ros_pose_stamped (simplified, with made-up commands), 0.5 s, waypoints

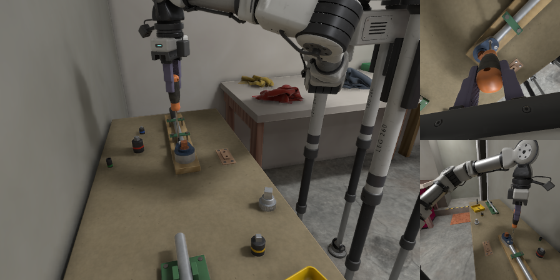R 699 -13 219, 2 -1 -100, -60 -80 0, 29. Camera 799 677 392, -24 -87 -44, -96 29 -4
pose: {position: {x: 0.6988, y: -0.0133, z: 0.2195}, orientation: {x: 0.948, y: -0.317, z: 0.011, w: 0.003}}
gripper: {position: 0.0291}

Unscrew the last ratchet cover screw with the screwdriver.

pose: {position: {x: 0.6996, y: -0.0129, z: 0.2185}, orientation: {x: 0.974, y: 0.228, z: 0.011, w: -0.002}}
gripper: {position: 0.0201}
